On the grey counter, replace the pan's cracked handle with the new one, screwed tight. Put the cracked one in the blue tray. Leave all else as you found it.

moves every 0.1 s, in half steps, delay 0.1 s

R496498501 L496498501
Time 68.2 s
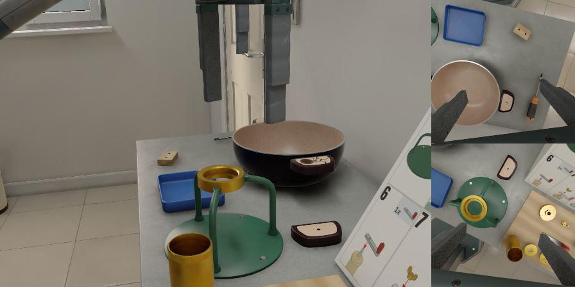C519 R506535387500600500551500414128e460460315 L504529499500600500449500586128e426476529

B501499495
B504498482
B507496465
B510493451
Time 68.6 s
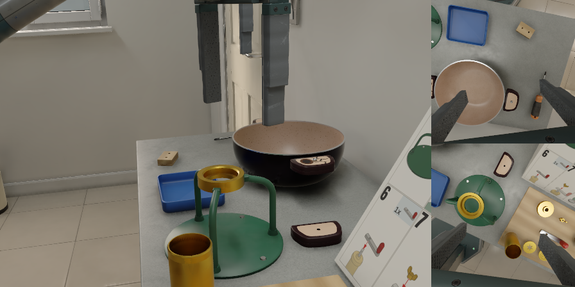C519 R506535382500600500548500412128e459460313 L508529494500600500452500588128e429476528

B512491441
B512491435
B512491435
B511492442
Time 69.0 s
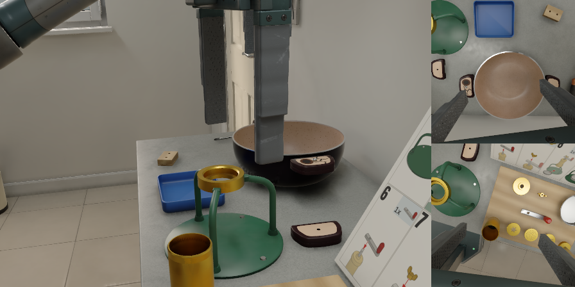C519 R503535355499600500531501405128e445460297 L525530464499600500469500595128e452476513

B509494453
B506496467
B503498483
R497496503
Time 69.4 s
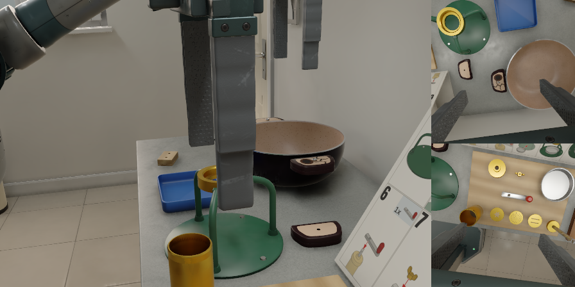C519 R498535337500600501519501402128e431460285 L533529443500600500481499598128e469476499

hold
hold
hold
hold
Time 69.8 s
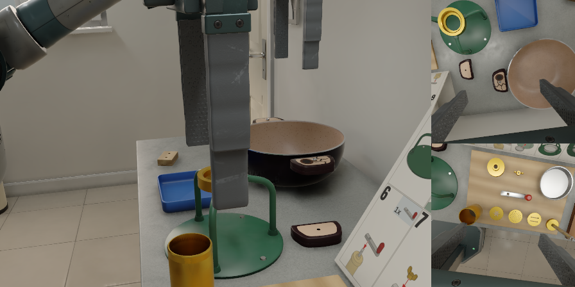C519 R497535337500600500519500402128e430460285 L533529443500600500481500598128e470476498

hold
hold
R492492500508500498460 L494506523500482500460
R487488498517500495460 L493516544500462500460
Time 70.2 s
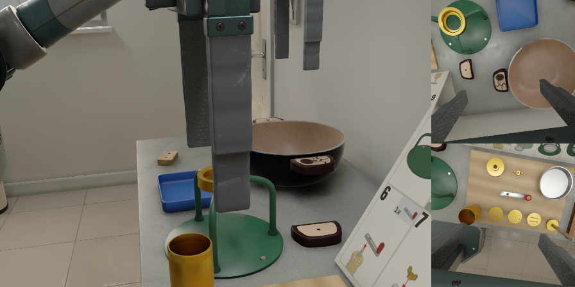C519 R497535336500600500519500402128e430460285 L533529442500600500481500598128e470476498

R480482496527500494460 L491528572500438500460
R475478495535500491462 L488534590500422500460
R473474494539500490500 L486540605500408500460
R471472494543500489500 L485542609500404500486e469502583
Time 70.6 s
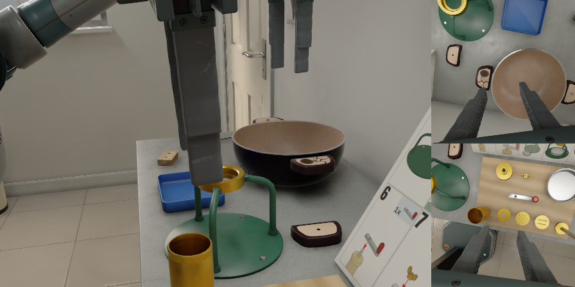C519 R494532335504598518519517403050e424470275 L532535455500600500445499583048e468477508

R471472494543500489500 L486544611500402500500e466500579
R471472494541500490500 L487544608500404500500e466502573
R475474495536500493500e512658457 L489538595500414500500e471504561
R479478498530498495500e540662473 L489532581500428500500
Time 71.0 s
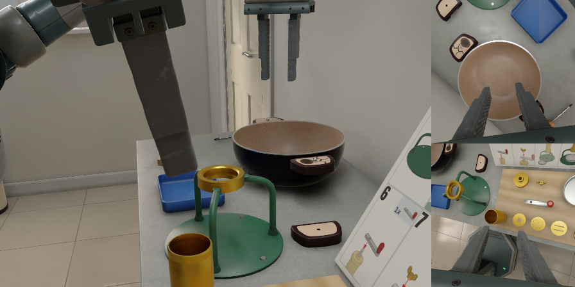C519 R489527334512590543521540411050e417495262 L530543474500600500407500538044e462477523

R481482500525498494500e574674494 L490526570500438500500
R483480505527498494500e597682516 L490530576500432500500
R481476514533500492500 L488536591500420500500
R488480543532500494500e576616535 L488540606500408500500
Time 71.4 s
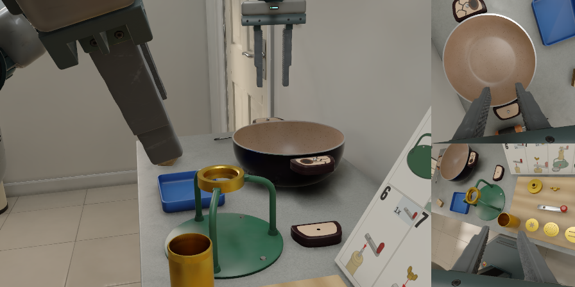C519 R487523334515579559524555420050e429528260 L529549488500600500400500495044e457477532

R502488581522500496500e542540521 L486542611500404500500
R512496601512500498500e521478508 L485538603499410498500
R515500596e513458500 L487534588499424498500
R515502583e520462504 L491528572500434500500
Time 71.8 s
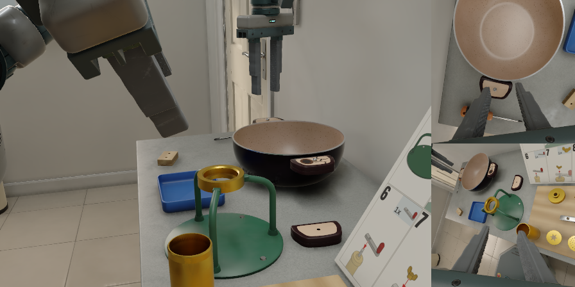C519 R488521348517571568525564427050e438540264 L527556507500600499418500442044e451479542

R518502580e553486522 L492528569500436500500e487526531
R525502595 L492532582502426499500e483532541
R530504612 L489542600502414499500e478550553
R540498624501498502500 L487544608500406500500e478548551
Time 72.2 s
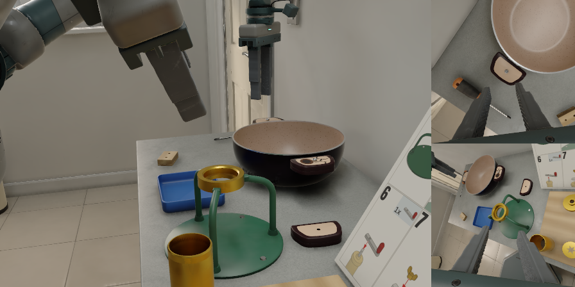C519 R492522363517571569525564428050e447536267 L526562520500600500451500413044e447482548

R549494619500496506500 L486546605500408500500e478544544
R562484609500494515500 L488542591500420500500e482544537
R573480595501494518500 L488542571500436500500e488542529
R582476590502494520500 L493540546500458500500e495536518
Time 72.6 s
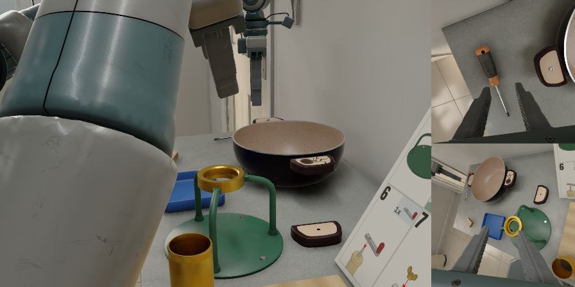C519 R502521384510572569523566428050e472538284 L525570538500600499502499400044e443490557

R585474587502492520500 L494536523500478500500
R584474585500492521500 L496520507502492499500
R581474580501494518500 L497508503
R572476572501494516500
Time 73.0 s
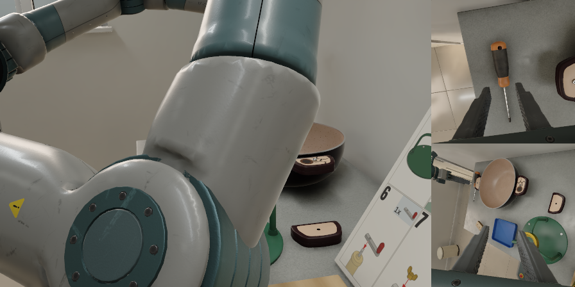C519 R516517397498572569519568429050e489534305 L524576542500600499517499401044e441495560

R560480559500496515500e537464572 L498498499500500500500e509504495
R548484546501496510500e525462549
R534488529502498508500e515472529
R517492516
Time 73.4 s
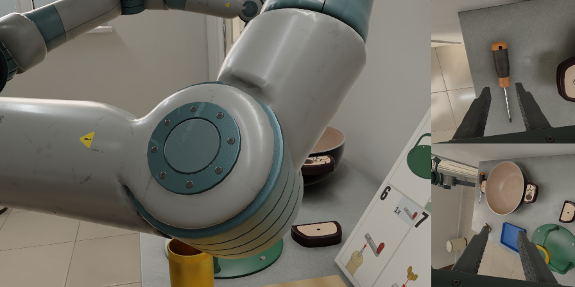C519 R528514410487571569514570430050e497528319 L524576543500600500517500401044e441495560

hold
hold
hold
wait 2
R497498497
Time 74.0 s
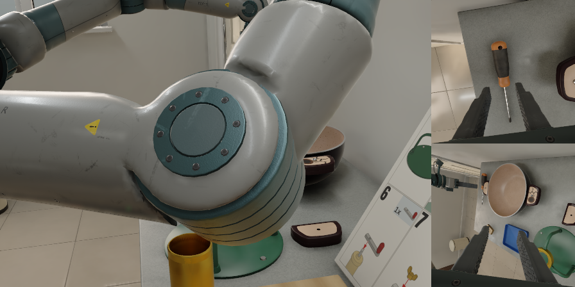C519 R530513411487571570513571431050e498526321 L524576542500600500517500401044e441494560

R496496495 L497496497
hold
hold
hold
L498516501
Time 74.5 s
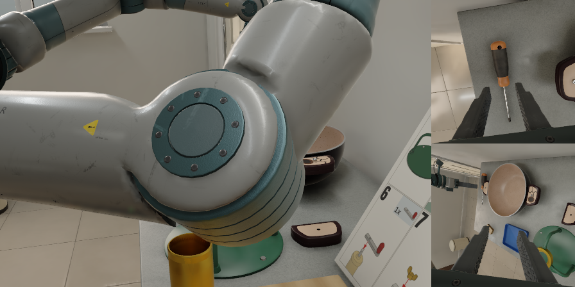C519 R530513411487571570513571431050e498526321 L524576542500600500517500401044e441494560

L498536499
L498558499
L499566498
L500564500
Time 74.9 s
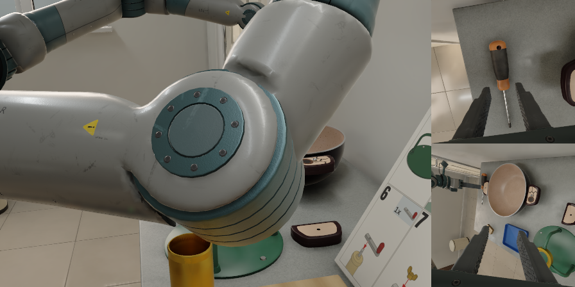C519 R530513411487571570513571431050e498526321 L524583542500600500517500401044e442497561

L500554500
L498542499
L498530499
hold
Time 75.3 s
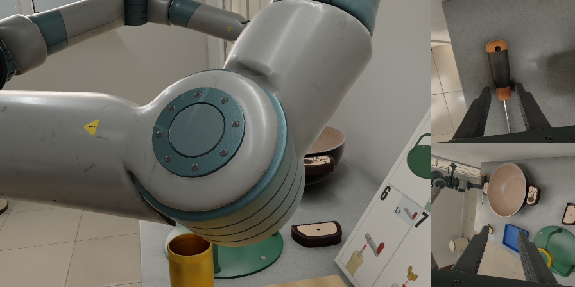C519 R530513411487571570513571431050e498526321 L524592542500600500517500401044e444502561

L498506499
hold
L498498499
hold
L498496501500500500460
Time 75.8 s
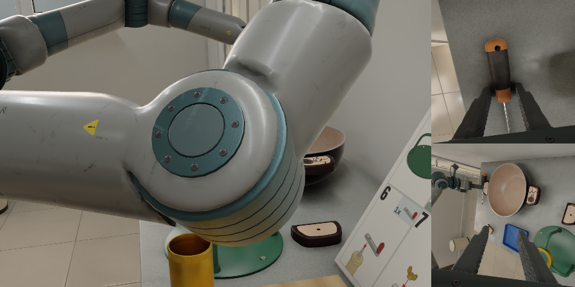C519 R530513411487571570513571431050e498526321 L524595542500600500517500401044e444503561

L498498499500500500460
L498498501500500500473
hold
R497500503 L498494499
R492504521 L498474499
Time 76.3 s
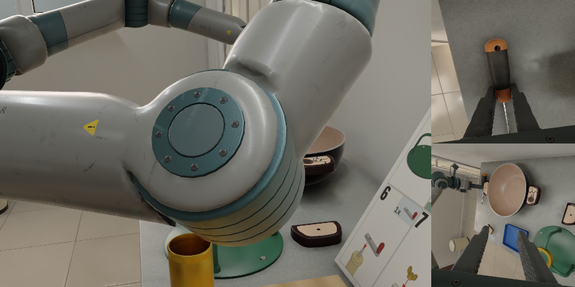C519 R530513411487571570513571431050e498526321 L524594542500600500517500401026e444503561

R489510545 L498448494499504498500
R483518574 L497420478495514497500
R477524595 L494402460489526497500
R474528608 L491392438482540495500e485468498
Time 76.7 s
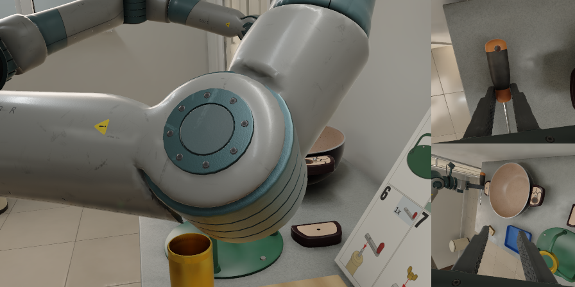C519 R529515418487571570513571431050e499527324 L524587541501600499514499401026e442500562

R474528614 L491392423477550492500e487470498
R475530616 L490396411476556489500
R476528612 L490400405474560485500
R476526601 L488406399473562481500
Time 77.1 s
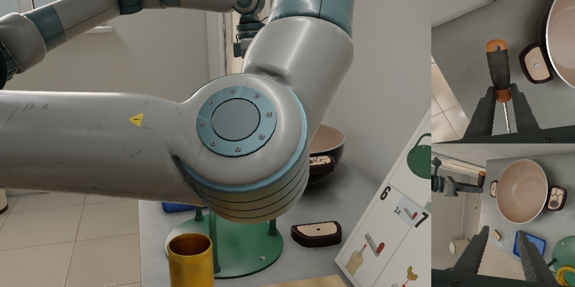C519 R525520438487571569513571430050e503529336 L523569529503599486486487402026e439494562

R480522586 L489412397472564477500
R484516565 L489422395472564475500
R487510548 L490434392472564471500
R493506525 L490446392472564469500e505518503
